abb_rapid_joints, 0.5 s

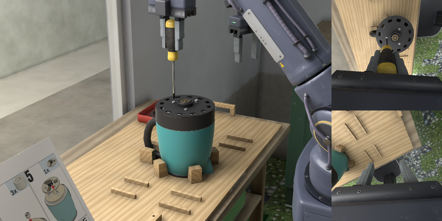R joints -41 23 -58 102 1 60 11, 427 -290 254, 0 1 -100, -42 -91 -1, 56. L joints -23 45 19 58 -29 91 -60, 521 -9 347, 0 0 -100, -98 18 0, 29. Torso joints 579. Base. Camera -36 1041 652, 45 -81 -38, -88 -48 -2
T_ROB_R: MoveAbsJ [-41.2,23.3,-58.1,101.7,0.5,60.5,11.0], vmax, fine, tool0;
T_ROB_R: g_MoveTo 56.2;
T_ROB_L: MoveAbsJ [-22.9,45.4,18.6,58.4,-28.7,90.9,-59.7], vmax, fine, tool0;
T_ROB_L: g_MoveTo 28.8;
Set_torso [579.2];
Set_base [0.0,0.0,0.0];

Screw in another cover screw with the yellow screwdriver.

T_ROB_R: MoveAbsJ [-41.2,23.3,-58.1,101.7,0.6,60.4,11.0], vmax, fine, tool0;
T_ROB_L: MoveAbsJ [-28.7,44.2,6.7,59.1,-21.1,88.6,3.9], vmax, fine, tool0;
T_ROB_L: g_MoveTo 0.2;
